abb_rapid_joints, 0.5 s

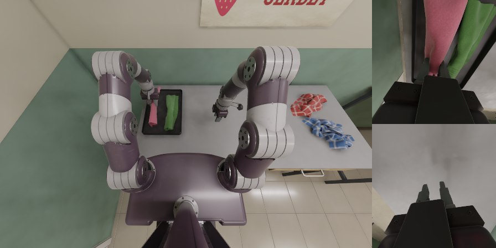R joints 0 21 23 112 1 24 -91, 396 -190 914, 0 0 -100, 100 0 0, 30. L joints 3 39 13 91 0 37 -2, 501 212 909, 1 0 -100, 1 -100 0, 25. Torso joints 708. Base. Head 0 62. Camera 7 0 1565, 47 0 -88, 0 -100 0
T_ROB_R: MoveAbsJ [0.4,20.7,22.8,112.4,0.6,23.7,-91.2], vmax, fine, tool0;
T_ROB_R: g_MoveTo 29.5;
T_ROB_L: MoveAbsJ [2.9,38.8,12.8,90.6,-0.2,37.3,-2.3], vmax, fine, tool0;
T_ROB_L: g_MoveTo 25.1;
Set_torso [708.1];
Set_base [0.0,0.0,0.0];
Set_head [0.1,62.1];

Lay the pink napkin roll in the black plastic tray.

T_ROB_L: MoveAbsJ [4.7,41.0,13.3,89.0,11.5,37.4,-13.9], vmax, fine, tool0;
T_ROB_L: g_MoveTo 20.5;
Set_base [0.0,0.2,0.0];
